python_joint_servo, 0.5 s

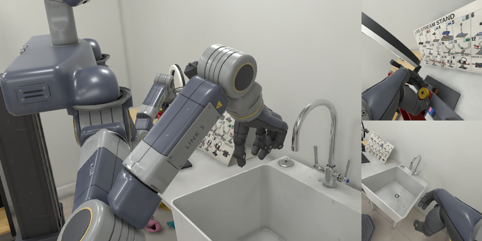R joints 94 81 -51 110 109 -93 -1, 349 -330 494, -7 16 -98, 91 42 0, 35, tips 15 22 124, 23 71 126, 7 72 126, -10 41 66, -21 39 60. L joints 34 31 15 86 -21 -81 14, 413 587 239, -4 2 -100, -39 -92 0, 30, tips 16 -25 124, 24 -69 125, 6 -70 125, -9 -40 63, -21 -39 56. Torso joints 743. Base. Camera 61 -929 828, 23 91 -36, 96 -27 -8
right.servo_j([1.639, 1.422, -0.888, 1.921, 1.909, -1.629, -0.019])
right.gripper.move(0.035)
right.move_thumb(0.015, 0.022, 0.124)
right.move_index(0.023, 0.071, 0.126)
right.move_middle(0.007, 0.072, 0.126)
right.move_ring(-0.010, 0.041, 0.066)
right.move_little(-0.021, 0.039, 0.060)
left.servo_j([0.590, 0.541, 0.256, 1.507, -0.361, -1.413, 0.245])
left.gripper.move(0.030)
left.move_thumb(0.016, -0.025, 0.124)
left.move_index(0.024, -0.069, 0.125)
left.move_middle(0.006, -0.070, 0.125)
left.move_ring(-0.009, -0.040, 0.063)
left.move_little(-0.021, -0.039, 0.056)
torso.move(0.743)
base.move(0.000, 0.000, 0.000)

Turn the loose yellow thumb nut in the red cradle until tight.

right.servo_j([1.639, 1.423, -0.887, 1.921, 1.910, -1.629, -0.019])
right.move_ring(-0.010, 0.041, 0.065)
left.servo_j([0.496, 0.666, 0.258, 1.317, -0.709, -1.589, 0.832])
left.gripper.move(0.034)
left.move_thumb(0.015, -0.024, 0.124)
left.move_index(0.024, -0.070, 0.125)
left.move_ring(-0.010, -0.041, 0.066)
left.move_little(-0.021, -0.039, 0.059)
